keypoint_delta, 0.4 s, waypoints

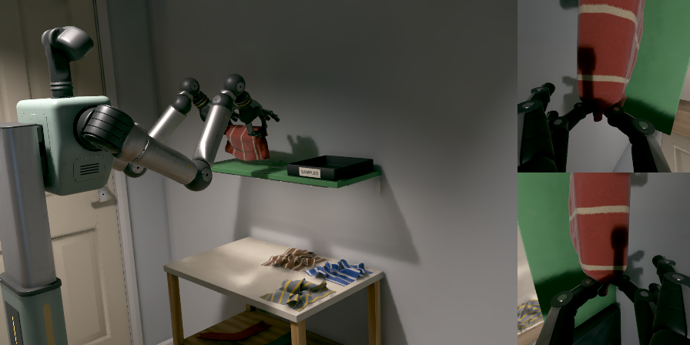R -3 210 1984, 35 78 52, 56 -62 55, 0, tips 0 -8 145, 23 77 145, 0 11 147, -23 77 145. L -141 214 2137, 53 79 31, -59 61 -54, 0, tips 0 3 143, 23 -78 145, 0 -14 145, -23 -78 145. Base. Camera 701, -1 18 98, 100 6 0

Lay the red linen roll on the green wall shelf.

R531504530487511486483520482t500522488i500501500m500465478r500500500 L532505529482513485484516486t500482489i500500500m500528485r500500500
